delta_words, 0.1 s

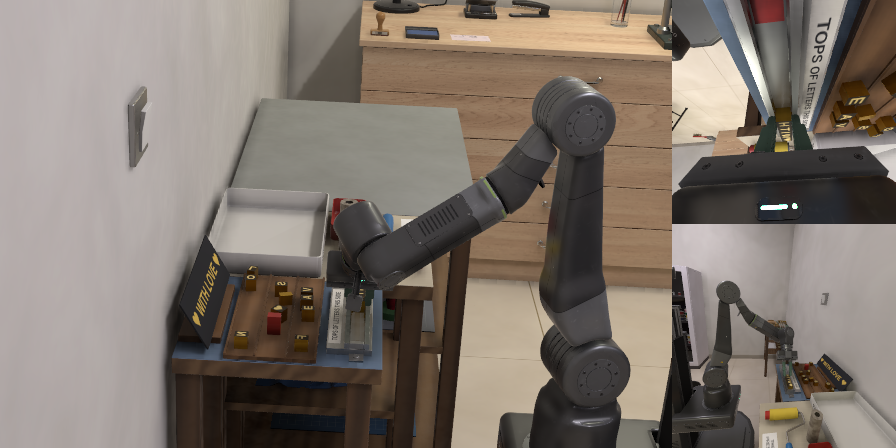R 76 871 1733, 2 81 58, -100 0 4, 21. Base. Camera 1711, 2 39 92, 100 -4 0

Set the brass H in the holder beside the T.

R right 0 tipaway 0 open 15 B500500500
